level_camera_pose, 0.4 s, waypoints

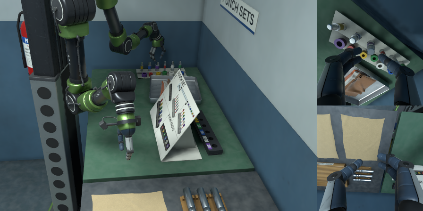R -78 700 842, 0 100 0, -29 0 96, 34, tips 0 -26 146, 12 25 147, -12 25 147. L 30 867 2036, 0 100 0, 79 0 61, 38, tips 0 28 145, 12 -27 147, -12 -27 147. Base. Camera 1798, 2 52 85, 100 -4 0
R480675461500600500471500596034t500500500i500500500m500500500 L508717759500600500579500561038t500500500i500500500m500500500 B500500500

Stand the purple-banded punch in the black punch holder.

L508723760500600501580499560038t500501500
